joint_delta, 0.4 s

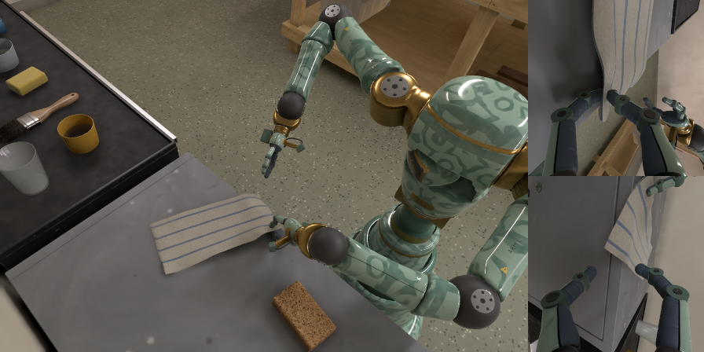R joints 75 120 -98 139 74 -3 2, 299 -307 945, 82 32 -47, 44 17 88, 34, tips 0 -23 97, 0 22 97. L joints 78 6 -78 82 -84 48 -42, 393 -199 944, -7 -80 -60, -25 -56 79, 0, tips 0 -4 95, 0 -14 96. Torso joints 338. Camera 738 66 1651, -47 -41 -78, -69 72 4

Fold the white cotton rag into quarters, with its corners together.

R710468326481364418586508t500496500i500504500 L500501500501500500501500t500485489i500525487
